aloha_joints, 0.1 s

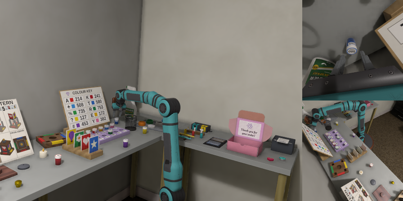R joints 1 5 91 -7 59 16, 804 -34 1016, 43 -11 -90, 26 97 0, 46. Camera -1062 1256 1609, 73 -65 -19, -66 -75 7
[0.013, 0.082, 1.589, -0.126, 1.021, 0.286, 0.41]

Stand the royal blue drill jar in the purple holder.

[0.015, 0.082, 1.616, -0.128, 0.994, 0.289, 0.41]
